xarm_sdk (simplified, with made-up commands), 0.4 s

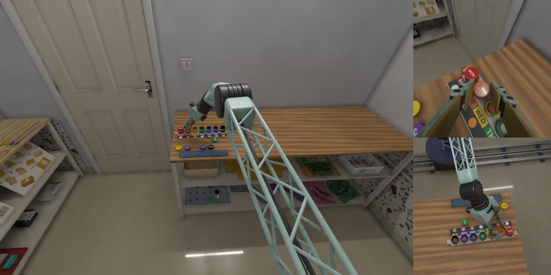R 1216 270 71, 37 44 -82, 77 -64 0, 42. Camera 65 205 870, 78 -5 -62, -6 -100 0
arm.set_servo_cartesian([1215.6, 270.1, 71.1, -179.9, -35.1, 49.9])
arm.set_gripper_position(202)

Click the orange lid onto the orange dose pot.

arm.set_servo_cartesian([1214.8, 270.0, 66.5, -179.8, -35.1, 49.7])
arm.set_gripper_position(154)
